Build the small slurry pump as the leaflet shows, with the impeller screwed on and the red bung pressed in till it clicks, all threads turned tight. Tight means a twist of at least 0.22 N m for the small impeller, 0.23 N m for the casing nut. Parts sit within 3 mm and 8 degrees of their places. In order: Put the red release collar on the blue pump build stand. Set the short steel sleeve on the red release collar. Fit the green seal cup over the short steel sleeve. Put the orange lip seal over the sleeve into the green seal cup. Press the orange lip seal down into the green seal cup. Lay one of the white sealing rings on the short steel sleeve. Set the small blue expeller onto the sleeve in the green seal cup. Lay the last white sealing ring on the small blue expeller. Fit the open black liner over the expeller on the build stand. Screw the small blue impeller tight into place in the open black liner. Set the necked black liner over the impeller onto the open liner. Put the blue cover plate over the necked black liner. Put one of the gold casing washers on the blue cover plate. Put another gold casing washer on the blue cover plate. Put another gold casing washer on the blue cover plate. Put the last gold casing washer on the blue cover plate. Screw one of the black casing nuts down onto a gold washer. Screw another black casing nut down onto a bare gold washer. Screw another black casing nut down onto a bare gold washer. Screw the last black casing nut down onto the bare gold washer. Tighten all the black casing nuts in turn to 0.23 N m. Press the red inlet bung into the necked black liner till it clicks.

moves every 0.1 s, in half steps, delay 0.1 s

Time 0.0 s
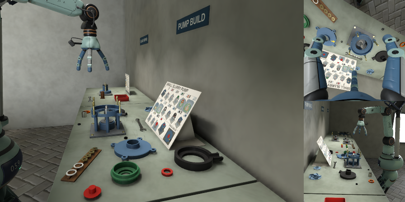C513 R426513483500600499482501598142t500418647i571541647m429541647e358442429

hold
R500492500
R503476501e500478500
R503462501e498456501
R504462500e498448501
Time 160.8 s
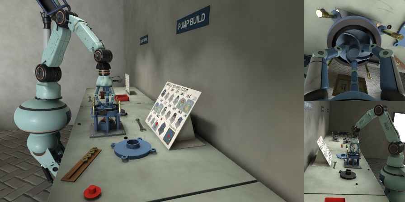C513 R434560508500600500524500403049t500468646i528516647m472517647e374445544

R500500500500382500500
R500500500500384500500
R500500500500382500500
R500500500500382500500
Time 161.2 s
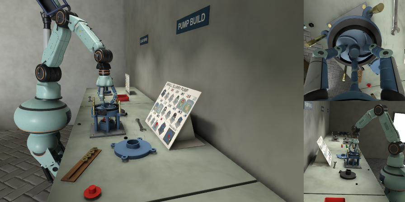C513 R434560508500600500590500457049t500468646i528516647m472517647e374445544

R500500500497380499500
R500498500497382499500
R500498500500382500500
R500500500500382500500
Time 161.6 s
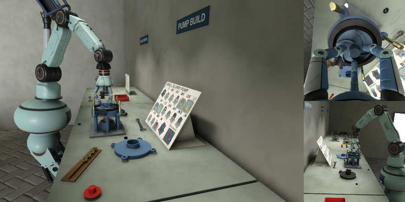C513 R434560508500600500590500544049t500468646i528516647m472517647e374445544

R500500500498380501500
R500500500498384501500
R500500500500382500500
R500502500500382500500
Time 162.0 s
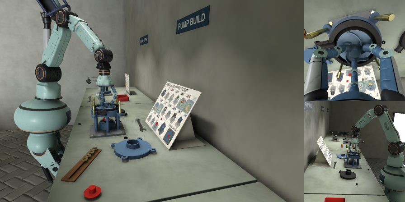C513 R434560508500600500533500594049t500468646i528516647m472517647e374445544

R500504500499382498500
R500504500499382498500
R500504500498390501500
R500502500498432501500
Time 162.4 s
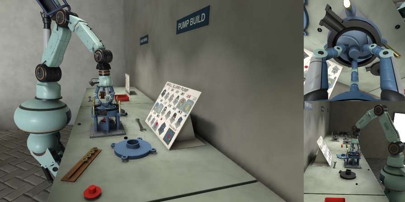C513 R434561508500600500438500579049t500468646i528516647m472517647e375445544

R500500500500476500500
hold
hold
R500502500500504500500t500505501i494497500m506497500
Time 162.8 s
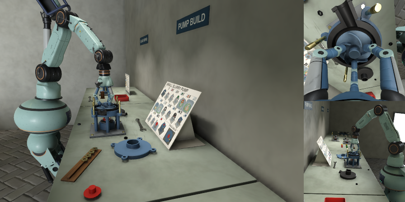C513 R434561508500600500424500565049t500468646i528516647m472516647e375445544

R500502500500506500500t500511501i489494500m511494500
R500500500500508500500t500511501i489494500
R500502500500518500500t500512500i490494500m512493500
R500502500500554500500t500502499i496497498m503498498
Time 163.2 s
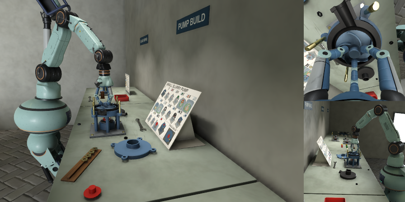C513 R434561508500600500427500569030t500478647i521512648m480512647e375445544

R502502499500590500500t500503497i492495495m505497496
R500500500500608500500t500504496m505495495
R500500500500612500500t500511496i487495495m511491495
R500498500500610500500t500511497i487495496m512491496
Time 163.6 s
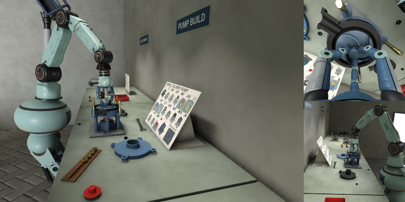C513 R434561508500600500486500599025t500479646i518509646m482512646e375445544

R501498497500610500500t500511497i486494495m513490495
R502498499502610499500t500512496i485493493m514489493
R500500500502610499500t500512495i483492492m514488492
R499500498500610500500t500513494i482492491m515488491
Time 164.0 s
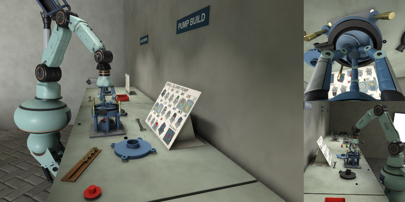C513 R434561508500600500564500577024t500481647i518509647m483511647e375445544

R502500499501610502500t500514494i481491491m516487491
R501500497503612501500t500515493i480491489m517486489
R501500497502612499500t500516493i479491489m518486489
R499500498500610500500t500516492i478490488m519485488
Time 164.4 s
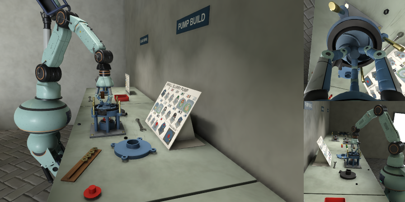C513 R434561508500600500600500504023t500481647i517509647m483511647e375445543

R499500498500610500500t500517491i477490487
R499500498500610500500t500518491i476489486m521484486
R499500498500610500500
R499500498502610499500
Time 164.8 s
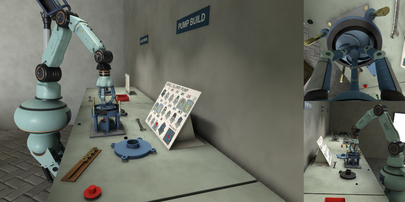C513 R434561509500600500570500429023t500481646i517509647m483511646e375445544

R499498498502610499500
R498498496500610500500
R499500498500612500500
R499500498502610499500
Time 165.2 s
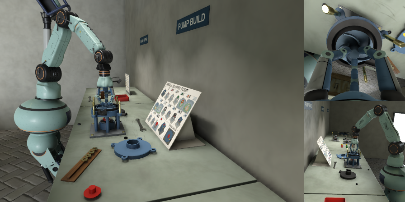C513 R435561508500600500494500400023t500481647i517509647m483510646e375445544

R499498498502610499500
R497498499501612502500
R497500499501610502500i476490487
R497500499500610500500
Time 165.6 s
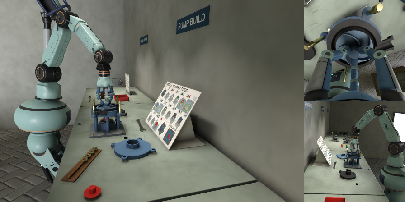C513 R435562508500600500422500437023t500481647i517509647m483510646e375445543

R497498499500610500500
R498498501500610500500
R500500500500604500500
R500498500500564500500
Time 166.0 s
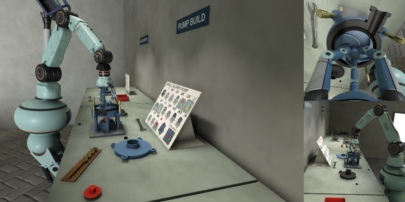C513 R434562508500600500401500515023t500481647i516510647m482510647e375445544

R500498500500524500500
Ri478489487
hold
R500498500500498500500t500514493i483491491m517489490
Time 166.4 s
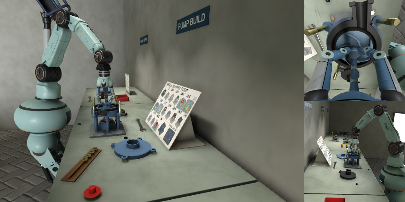C513 R434562508500600500406500534023t500481647i515510647m482509647e375445544

Rt500505498i494497497m506496497
R500498500500496500500t500499500i501501500m499500500
R500498500500490500500t500497500i503502500m498501500
R500496500500480500500t500495500i504502500m496502500
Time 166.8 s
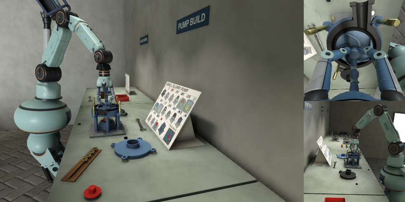C513 R434561508500600500405500531026t500479647i517511647m480510647e375445544

R500494500500444500500t500489499i511505499m492506499
R498496501500404500500t500492500i509504500m493505500
R498498501500386500500i506503500m496503500
R500500500500380500500i502501500m500501500
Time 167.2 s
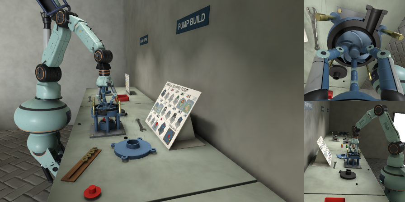C513 R434561508500600500402500480044t500470646i525515647m473515647e374445544

R500500500500382500500
R500500500499384498500
R500500500499382498500
R500500500498382501500
